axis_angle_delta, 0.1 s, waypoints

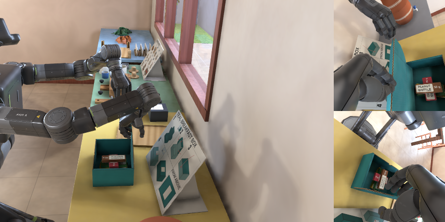R 580 -218 286, 33 29 -90, -91 37 -21, 38, tips 15 21 124, 21 73 125, 4 74 125, -12 74 122, -28 76 109. L 516 8 332, 0 0 -100, -42 91 0, 0, tips 13 -47 123, 20 -53 126, 4 -52 125, -13 -51 122, -28 -53 109. Base. Camera 494 -1339 925, 16 89 -42, 99 -15 7

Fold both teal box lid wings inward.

right position: -0.1 0.0 -0.1; rotation: 0.01 0.98 -0.22 0.1; gripper: 3.8; thumb: 0.0 0.0 0.0; middle: 0.0 -0.1 -0.1; ring: 0.0 0.0 0.0; little: 0.0 0.0 0.0
left position: 0.1 -0.1 0.3; rotation: -0.90 0.43 -0.06 0.5; thumb: 0.4 -1.8 -0.8; index: 0.0 1.3 -0.5; middle: 0.1 0.4 -0.2; ring: 0.0 -0.1 0.0; little: 0.0 0.0 0.0
base: 0.0 -0.1 0.0
